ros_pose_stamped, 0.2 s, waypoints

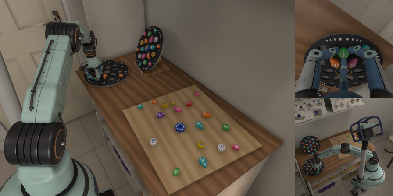R 300 575 30, 0 1 -100, 1 100 1, 25, tips 0 -21 145, 17 10 146, -18 10 146. Base. Camera 67 -451 721, 37 66 -66, 85 -52 -5
pose: {position: {x: 0.3004, y: 0.5753, z: 0.0297}, orientation: {x: -0.005, y: -1.000, z: -0.005, w: 0.001}}
gripper: {position: 0.0254}
thumb: {thumb_x: 0.0000, thumb_y: -0.0211, thumb_z: 0.1452}
index: {index_x: 0.0175, index_y: 0.0101, index_z: 0.1457}
middle: {middle_x: -0.0182, middle_y: 0.0102, middle_z: 0.1457}
base: {forward: 0.0000, left: 0.0000, turn_left: 0.000}

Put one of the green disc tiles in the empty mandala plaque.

pose: {position: {x: 0.3004, y: 0.5753, z: 0.0279}, orientation: {x: -0.005, y: -1.000, z: -0.004, w: 0.001}}
gripper: {position: 0.0322}
thumb: {thumb_x: 0.0000, thumb_y: -0.0236, thumb_z: 0.1452}
index: {index_x: 0.0209, index_y: 0.0119, index_z: 0.1452}
middle: {middle_x: -0.0216, middle_y: 0.0121, middle_z: 0.1452}
base: {forward: 0.0006, left: -0.0006, turn_left: 0.000}
